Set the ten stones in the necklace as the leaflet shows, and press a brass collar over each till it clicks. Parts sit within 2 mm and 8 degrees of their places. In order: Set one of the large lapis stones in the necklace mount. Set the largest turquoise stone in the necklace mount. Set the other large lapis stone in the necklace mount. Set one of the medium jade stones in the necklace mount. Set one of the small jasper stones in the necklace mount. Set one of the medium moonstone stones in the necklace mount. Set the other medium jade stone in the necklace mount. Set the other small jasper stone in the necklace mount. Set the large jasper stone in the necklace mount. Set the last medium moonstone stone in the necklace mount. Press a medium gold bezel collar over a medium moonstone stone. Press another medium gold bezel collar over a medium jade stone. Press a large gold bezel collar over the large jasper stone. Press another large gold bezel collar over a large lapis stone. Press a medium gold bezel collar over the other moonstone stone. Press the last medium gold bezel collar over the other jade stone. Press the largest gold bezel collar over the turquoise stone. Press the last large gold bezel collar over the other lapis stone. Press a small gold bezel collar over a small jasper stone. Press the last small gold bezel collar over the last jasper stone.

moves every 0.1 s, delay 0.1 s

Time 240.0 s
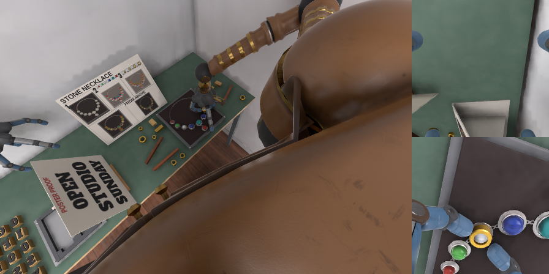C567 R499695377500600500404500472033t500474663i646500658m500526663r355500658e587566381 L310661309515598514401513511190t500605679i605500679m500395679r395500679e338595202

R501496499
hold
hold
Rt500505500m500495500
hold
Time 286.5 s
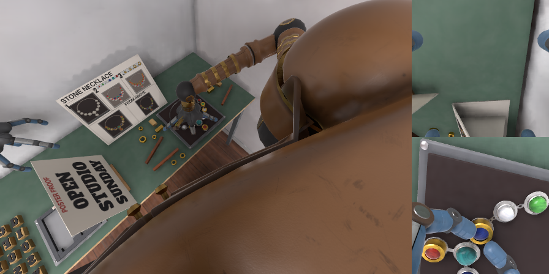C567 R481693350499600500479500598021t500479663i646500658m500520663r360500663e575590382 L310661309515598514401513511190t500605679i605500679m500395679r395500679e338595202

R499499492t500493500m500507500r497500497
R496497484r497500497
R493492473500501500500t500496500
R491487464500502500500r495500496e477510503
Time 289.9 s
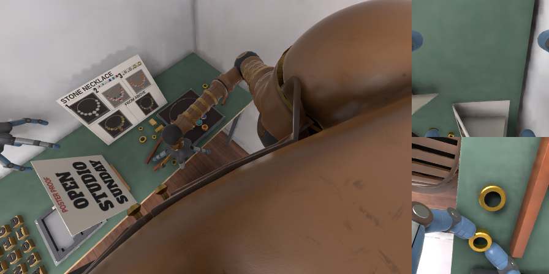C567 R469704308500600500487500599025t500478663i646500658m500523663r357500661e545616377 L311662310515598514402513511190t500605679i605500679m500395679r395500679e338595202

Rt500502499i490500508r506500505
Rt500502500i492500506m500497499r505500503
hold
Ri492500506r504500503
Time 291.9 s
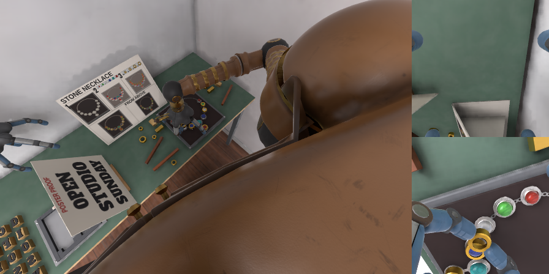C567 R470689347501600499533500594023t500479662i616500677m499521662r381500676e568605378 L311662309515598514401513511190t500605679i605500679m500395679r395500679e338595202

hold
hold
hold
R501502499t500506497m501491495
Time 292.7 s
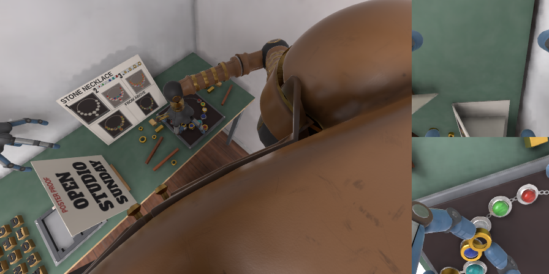C567 R470691348501600500533500594023t500479662i615500677m500521662r385500677e568605378 L311662309515598514402513511190t500605679i605500679m500395679r395500679e338595202

R501505500t500502499i506500497m500498499r493500497
R500504499i508500496r491500496
R500504499t500502499i509500495m500498499r491500495
R501504499t500501499i509500495m500498499r492500495
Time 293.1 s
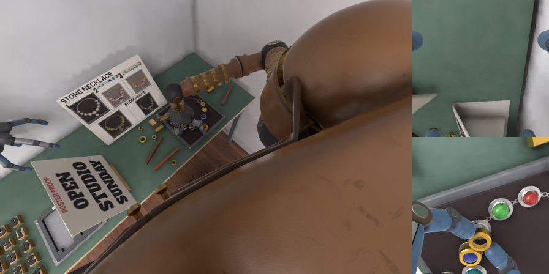C567 R470693348501600500533499594025t500478662i621500674m500522663r378500674e568606378 L311662309515598514401513511190t500605679i605500679m500395679r395500679e338595202

R502504499i507500496r493500496
R501504500i506500496r494500496
R501504500i505500497r496500497
R501503499m500499499r497500498
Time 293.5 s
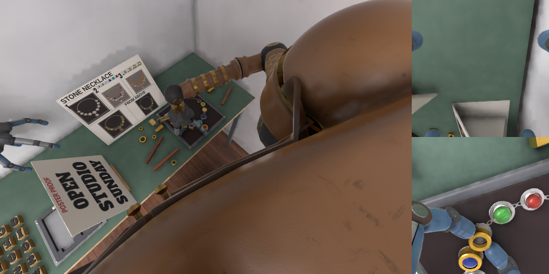C567 R470695348501600500533500594025t500478662i631500669m500522663r369500669e568608377 L311662309515598514401513511190t500605679i605500679m500395679r395500679e338595202

R501503500i503500498r497500498
R501502500
R501501500t500501500
Rm500499500r501500500
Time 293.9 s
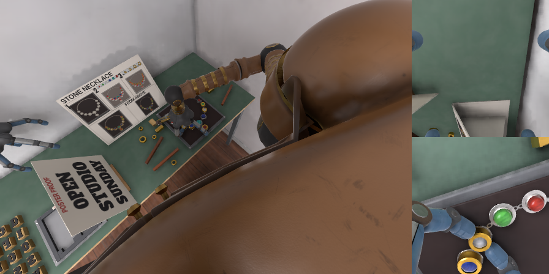C567 R470697348501600500533500594025t500478662i635500667m500523663r366500667e568608377 L311662309515598514402513511190t500605679i605500679m500395679r395500679e338595202

Rt500499500i499500501m500501500r501500501
Rt500498500m500502500
Rt500497500m500503500
R502500499
Ri504500497r496500497
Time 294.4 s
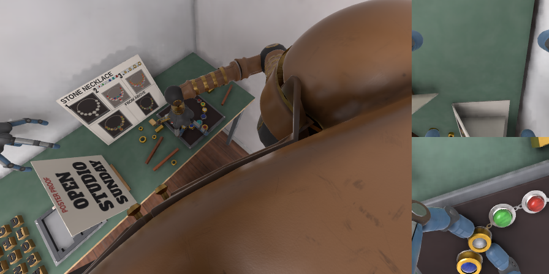C567 R470697349501600500533500594030t500475663i634500667m500525663r366500667e568608377 L311662309515598514402513511190t500605679i605500679m500395679r395500679e338595202

Ri507500494r493500494
Ri508500494r492500494
Ri507500495r493500494
Ri505500496r495500496
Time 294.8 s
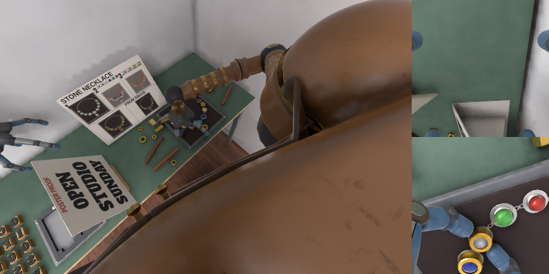C567 R470697348501600500533500594032t500475662i642500661m500526663r358500661e568608377 L311662309515598514401513511190t500605679i605500679m500395679r395500679e338595202

R501499500
R501495500500500501500i502500498r495500496
R501490500r497500497e501494503
R501490500i502500498r499500499e500495503
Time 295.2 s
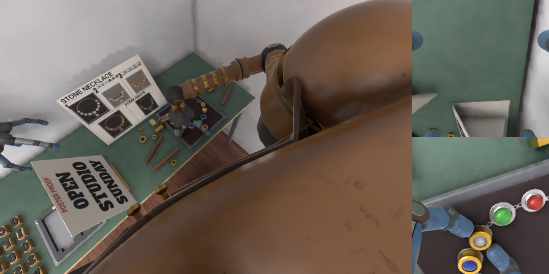C567 R470696348500600500533500594032t500475662i644500659m500526663r355500659e569608377 L311662309515598514402513511190t500605679i605500679m500395679r395500679e338595202

R501493499t500499500i503500497e500497502
Re499499501
hold
Rt500503500i502500498m500497500
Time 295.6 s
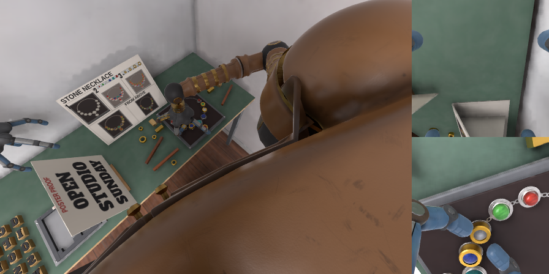C567 R470693348500600500533500594032t500474663i644500660m500526663r354500658e569606378 L311662309515598514401513511190t500605679i605500679m500395679r395500679e338595202

Rt500505500m500495500
hold
Rt500504500i503500497m500495500
R501499500t500504500m500495500
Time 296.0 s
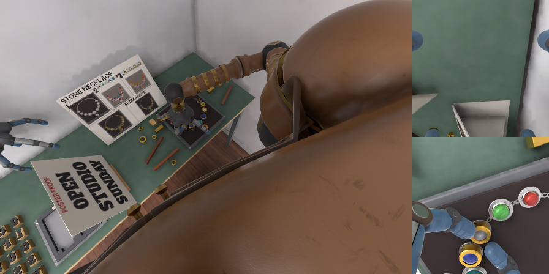C567 R470693348500600500533500594023t500478663i642500661m500522663r354500658e569606378 L311662309515598514402513511190t500605679i605500679m500395679r395500679e338595202

Rt500505500m500495500
Rt500505500m500495500
Rt500505500m500495500
Rt500505500m500495500
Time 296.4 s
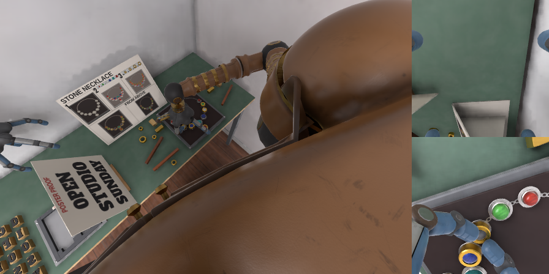C567 R470693349500600500533500594012t500484663i642500661m500516663r354500658e569606378 L311662309515598514402513511190t500605679i605500679m500395679r395500679e338595202

Rt500504497i503500497m500493495r502500502
Rt500501500i504500496m500498499r500500499
Rt500500501i503500497m500500501
R501500499i503500497
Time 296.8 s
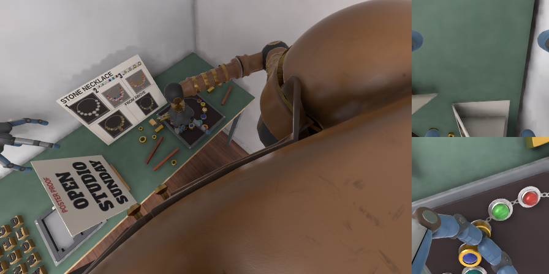C567 R470693349500600500533500594002t500488662i641500662m500510661r356500659e569606378 L311662309515598514402513511190t500605679i605500679m500395679r395500679e338595202

R501503499r497500497
R501507499i503500497r497500497
R502509500i506500494r497500497
R502512500
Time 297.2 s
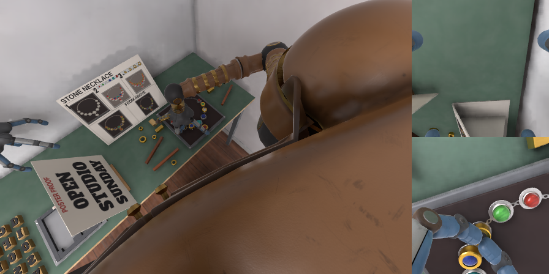C567 R470694349500600500533500594001t500490661i639500664m500510661r359500662e569607378 L311662309515598514401513511190t500605679i605500679m500395679r395500679e338595202

R502514500t500498503m500503503r497500497
R502514500t500497503m500503503r494500494
R502514501500501500500t500500502i504500497m500498501r495500496
R502512502t500501501i504500496m500495499
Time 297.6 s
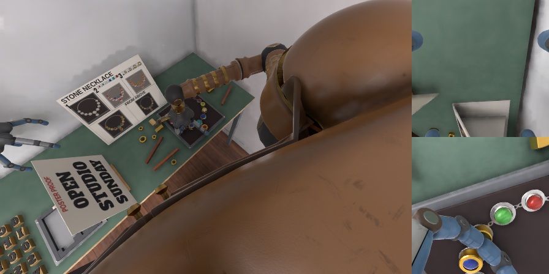C567 R470696349500600500533500594000t500491657i640500663m500508657r361500663e569608378 L310662310515598514402513511190t500605679i605500679m500395679r395500679e338595203

R502506502t500500503m500498502e498500501
R502500502t500494505i503500498m500505505r497500497e498496503
R502495501500500500500t500491506i503500498m500510506r497500497
R501492500t500491505i502500498m500511505
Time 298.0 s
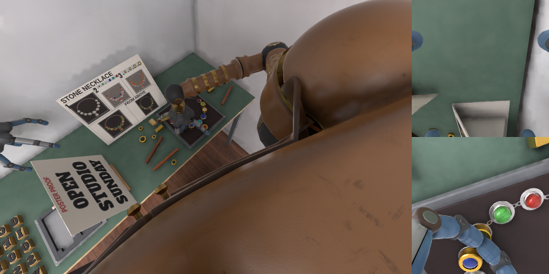C567 R470695349500600500534500594000t500490659i644500659m500507658r356500660e569607378 L310662310515598514402513511190t500605679i605500679m500395679r395500679e338595202

R502493499t500493503r496500496
R502496499t500498501
Rm500501500
Rr495500496
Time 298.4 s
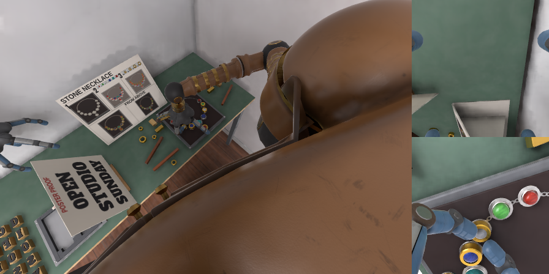C567 R470693348499600500533500594018t500481664i645500657m500518663r357500660e569606378 L311661309515598514401513511190t500605679i605500679m500395679r395500679e338595202

R500500499500499500500t500498499m500503500
R499500493500495500500t500493499m500508500r497500497
R498499486500490500500t500492500m500509500
R498497482500486500500m500506500
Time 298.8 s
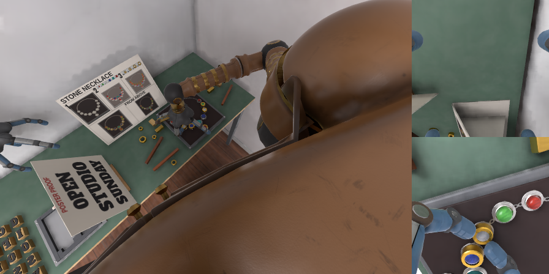C567 R469693346500600500528500596026t500477663i646500657m500523663r354500657e568606378 L311662309515598514402513511190t500605679i605500679m500395679r395500679e338595202

R498496482500483500500t500498500
R498495484500482500500e484489508
R498494486500483500500e484488508
R498493487500483500500e486489507
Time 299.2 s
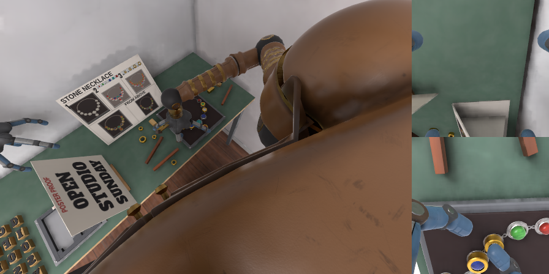C567 R468691339500600500502500600034t500473663i646500657m500527663r354500657e563603381 L311662309515598514401513511190t500605679i605500679m500395679r395500679e338595202

R498493487500483500500e486490506
R499494488500483500500e487490506
R499494489500483500500e487489506
R499494489499483500500
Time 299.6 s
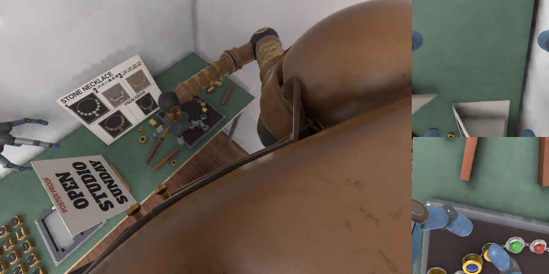C567 R467688334500600501475499597034t500473663i646500657m500527663r354500657e557598384 L311662309515598514402513511190t500605679i605500679m500395679r395500679e338595202

R499494489499483500500
R499495489500483500500
R499496489500483500500
R499496489500483500500e484489504
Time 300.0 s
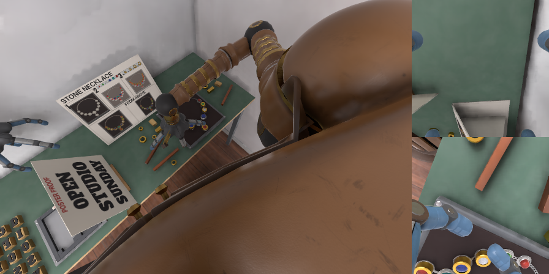C567 R466686329500600500453500588034t500473663i646500657m500527663r354500657e551594386 L311662309515598514402513511190t500605679i605500679m500395679r395500679e338595202

R499497489500483500500e484489504
R499498489500483500500e485492503
R499499488500483500500e486493503
R499499489500483500500e485492502
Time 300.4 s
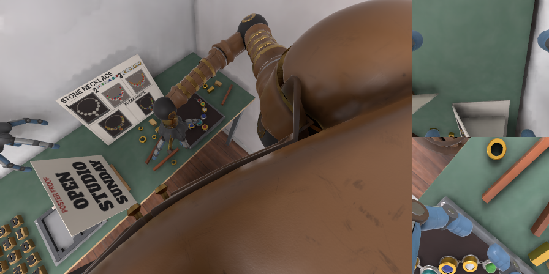C567 R465685325500600500431500572034t500473663i646500657m500527663r353500657e544589387 L311662309515598514402513511190t500605679i605500679m500395679r395500679e338595202

R499499489500483500500e485492502
R499500488499483500500e485494501
R499501488499483500500e485494501
R498501489500483500500e483493501
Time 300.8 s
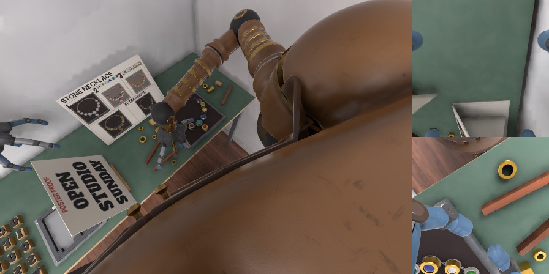C567 R464685319500600500412500548034t500473663i646500657m500527663r353500657e537586388 L311662309515598514402513511190t500605679i605500679m500395679r395500679e338595202

R498501489500483500500e482493500
R499502488500483500500
R499502488500483500500
R499502488500483500500
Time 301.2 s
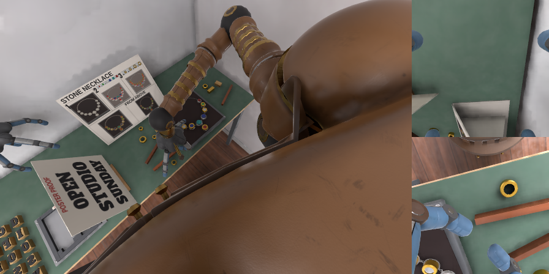C567 R462686314500600500403500523034t500473663i646500657m500527663r353500657e529584388 L311662309515598514402513511190t500605679i605500679m500395679r395500679e338595202

R498502488500483500500
R498503488500483500500
R498504487500483500500e481495498
R499505487500483501500e480495496
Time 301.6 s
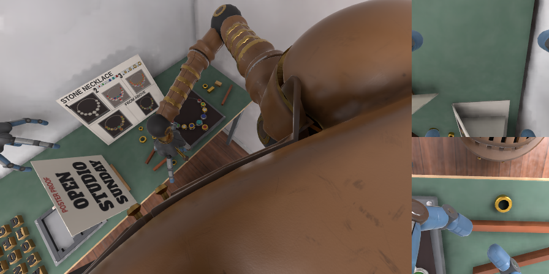C567 R461687309500600500400500499034t500473663i646500657m500527663r353500657e520582387 L311662309515598514402513511190t500605679i605500679m500395679r395500679e338595202

R499507487500483500500
R498509486499483500500
R497510485499484500500
R498509487500487500500
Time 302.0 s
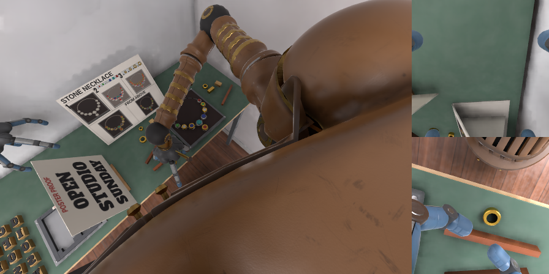C567 R460690303500600500404500472034t500473663i646500657m500527663r353500657e511581385 L311662309515598514402513511190t500605679i605500679m500395679r395500679e338595202

R498508489500490500500
R500504494500494500500
hold
hold
